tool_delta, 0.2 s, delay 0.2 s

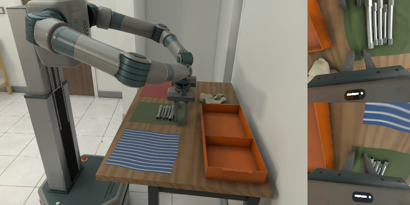R 129 611 1018, 1 100 4, -98 0 18, 33. L 157 611 1177, -1 100 -5, -99 0 17, 33. Base. Camera 625, 0 45 89, 100 1 0

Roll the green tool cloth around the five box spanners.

R501505503500500499493 L500505503500500500493 B500500500
